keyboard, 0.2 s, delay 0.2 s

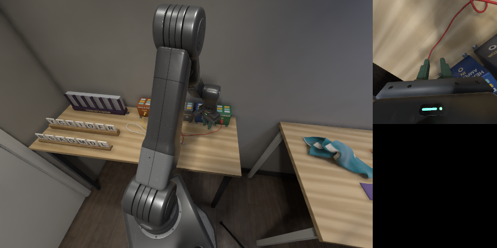R 116 642 556, 1 100 0, -66 0 75, 25. Camera 721, 0 75 66, 100 0 0

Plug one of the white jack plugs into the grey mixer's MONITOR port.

> a36 f1 s16 e16
